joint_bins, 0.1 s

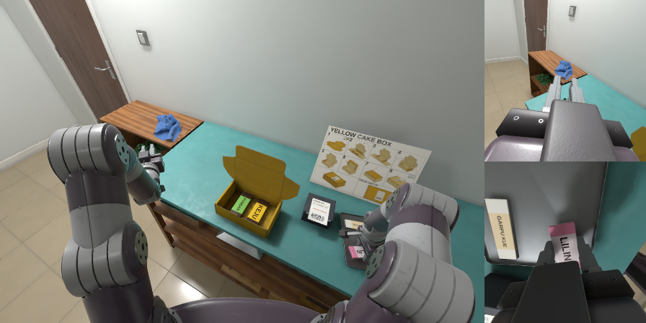R joints 36 26 58 73 -32 18 83, 366 -455 839, 1 -21 -98, -100 -3 -1, 44. L joints 17 34 1 126 4 -66 -1, 584 363 1142, 93 35 -9, 35 -94 0, 19. Torso joints 746. Base. Camera 26 0 1626, 72 2 -69, 3 -100 0

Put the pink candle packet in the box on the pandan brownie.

114 117 133 135 127 128 135 96 128 128 128 128 128 128 128 50 128 128 128 128
